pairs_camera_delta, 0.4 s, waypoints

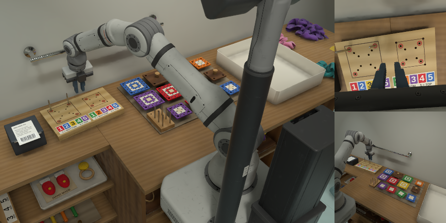R -364 -94 1456, -12 66 74, 83 -34 44, 17. Base. Camera 994, 2 -77 -64

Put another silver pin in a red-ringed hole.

position x=+164 y=+25 z=-24 rotation rx=-4.1 ry=+1.9 rz=-2.4 | base forward=+0 left=+0 turn_left=+0.0
